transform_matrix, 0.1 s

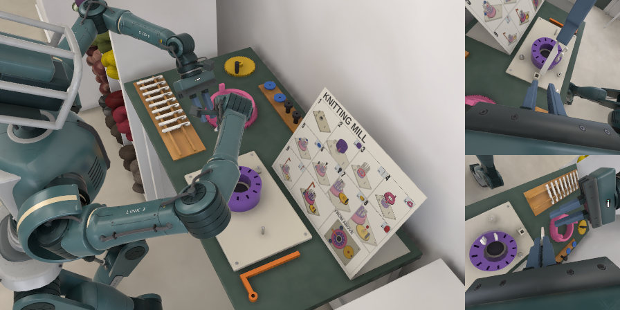R 470 25 224, 1 60 -80, 12 80 59, 4. L 459 114 180, 13 -63 -76, -96 -28 7, 20. Base. Camera 184 -861 1143, 23 63 -74, 94 -34 0
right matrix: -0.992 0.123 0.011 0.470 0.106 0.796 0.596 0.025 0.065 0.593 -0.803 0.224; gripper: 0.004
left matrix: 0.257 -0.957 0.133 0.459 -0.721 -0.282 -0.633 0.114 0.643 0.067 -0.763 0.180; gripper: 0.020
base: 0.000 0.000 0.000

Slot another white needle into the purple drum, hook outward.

right matrix: -0.903 0.425 0.072 0.468 0.418 0.825 0.381 0.011 0.102 0.374 -0.922 0.222; gripper: 0.000
left matrix: 0.614 -0.765 0.197 0.440 -0.633 -0.626 -0.457 0.159 0.473 0.155 -0.867 0.151
